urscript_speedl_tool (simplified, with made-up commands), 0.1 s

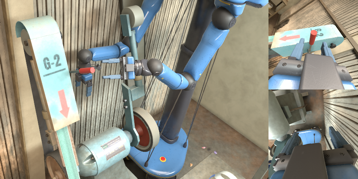R -137 1057 1295, 0 100 0, -67 0 74, 94. L -20 692 993, -96 0 -29, -18 -79 59, 54. Camera 1952, 9 61 78, 99 -15 0

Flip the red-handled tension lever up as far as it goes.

right: speedl(in_tool([0.000, 0.000, 0.000, 0.00, 0.00, 0.00]), a=5)
right: rq_move(0)
left: speedl(in_tool([0.000, 0.000, 0.000, 0.00, 0.00, 0.00]), a=5)
left: rq_move(109)
